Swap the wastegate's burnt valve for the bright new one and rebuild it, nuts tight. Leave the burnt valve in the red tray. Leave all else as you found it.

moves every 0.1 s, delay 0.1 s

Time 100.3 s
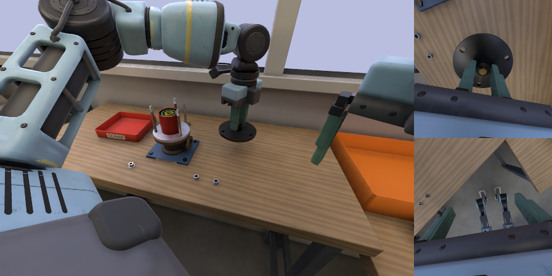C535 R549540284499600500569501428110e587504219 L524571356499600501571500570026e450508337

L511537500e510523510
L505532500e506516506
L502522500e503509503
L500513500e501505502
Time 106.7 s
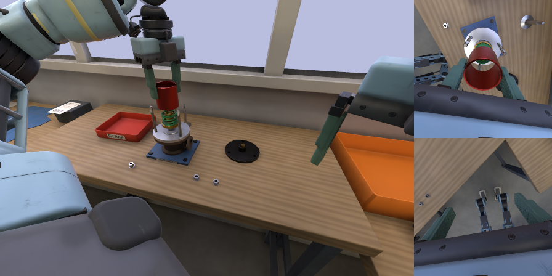C535 R549541284499600500569501428110e587504219 L473538358499600500571500570059e408506327

L529482483e521469490
L539500478
L540518478
L535530481
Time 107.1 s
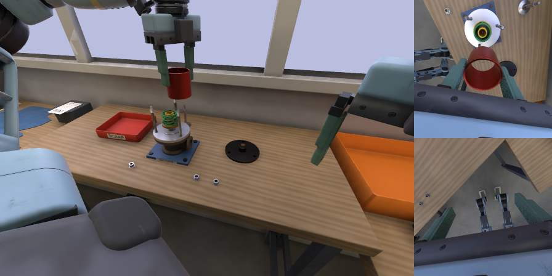C535 R549541284499600500569501428110e587504219 L486534350499600501571500570059e418496325

L528539484
L524544487e512511512
L519548490
L514549492
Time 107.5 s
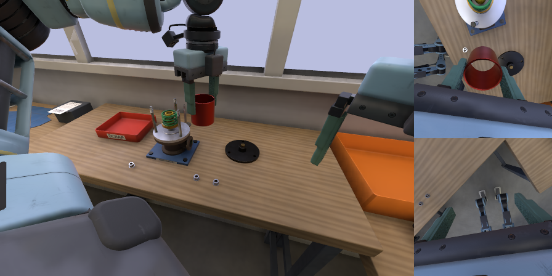C535 R549540284499600500569501428110e587504219 L498551343499600501571500570059e424498329

L510549495
L506548497
L503541498
L501532499
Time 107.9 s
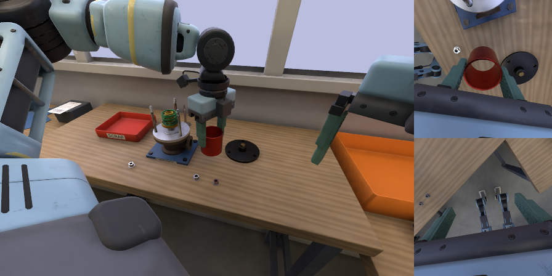C535 R548540284499600500569501428110e587504219 L502572341499600500571501570059e428503333

L500522500
L500514500
L500508500
L500505500500500500513
